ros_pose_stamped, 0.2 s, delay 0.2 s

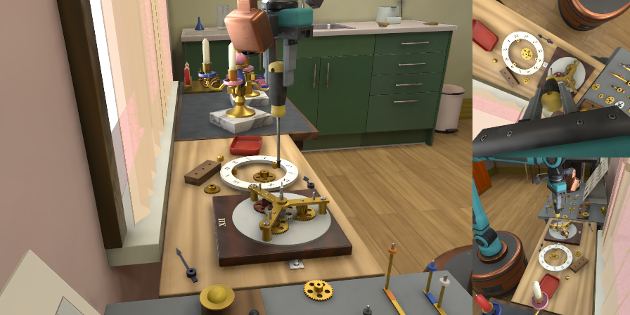R 659 173 265, -1 0 -100, -88 48 1, 31. Camera 548 897 417, 24 -89 -39, -97 -25 -3
pose: {position: {x: 0.6593, y: 0.1731, z: 0.2649}, orientation: {x: 0.511, y: -0.859, z: -0.003, w: 0.003}}
gripper: {position: 0.0309}

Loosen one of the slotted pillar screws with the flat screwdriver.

pose: {position: {x: 0.6991, y: 0.2115, z: 0.2618}, orientation: {x: 0.200, y: -0.980, z: -0.001, w: 0.002}}
gripper: {position: 0.0216}
